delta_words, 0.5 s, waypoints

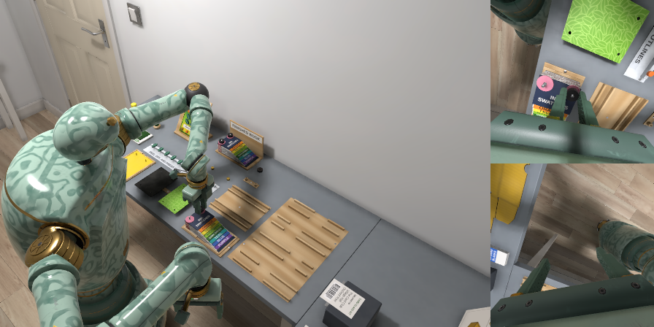R -111 938 491, 0 100 -1, -100 0 2, 88. L -151 1035 922, 1 100 0, 55 0 84, 22. Base. Camera 1096, 0 67 74, 100 0 0

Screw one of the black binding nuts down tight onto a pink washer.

R right 0 L down 1 cw 59 close 9 B500500500
